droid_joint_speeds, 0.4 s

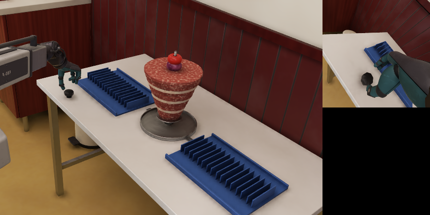R joints -19 78 107 -18 -44 29, 702 204 67, 0 0 -100, 100 -2 0, 58, tips 15 11 122, 24 84 123, 6 84 123, -9 31 79, -19 33 70. Torso joints 632. Base. Camera -418 -869 886, 76 40 -52, 51 -86 7

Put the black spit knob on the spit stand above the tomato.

[0.00, -0.13, 0.018, -0.04, 0.12, 0.06, 0.38, 0.000, 0.000, 0.000, 0.000, 0.000, 0.000, 0.000, 0.000, 0.000, 0.000, 0.000, 0.000, 0.000, 0.000, 0.000, 0.000, 0.000, 0.000, 0.000]
